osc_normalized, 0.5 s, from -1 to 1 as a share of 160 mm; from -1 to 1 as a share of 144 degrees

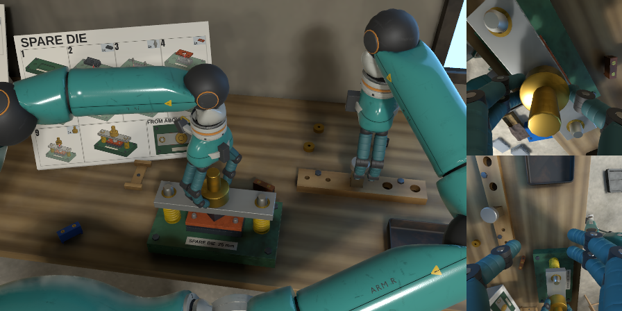R 380 -462 225, 0 0 -100, -98 19 0, 55, tips 0 -37 145, 12 35 146, -12 35 146. L 405 -199 130, 0 1 -100, 68 -73 -1, 47, tips 0 34 145, 12 -29 147, -12 -30 147. Base. Camera -231 -252 844, 71 1 -70, -1 -100 -3

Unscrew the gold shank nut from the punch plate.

[0.000, 0.000, 0.000, 0.000, 0.000, 0.000, 0.12, 0.000, 0.000, 0.000, 0.000, 0.000, 0.000, 0.000, 0.000, 0.000, -0.002, -0.002, -0.004, -0.001, -0.002, 0.418, 0.49, 0.000, 0.000, 0.000, 0.000, 0.006, -0.003, 0.000, 0.000, 0.000, 0.000, 0.000, 0.000]
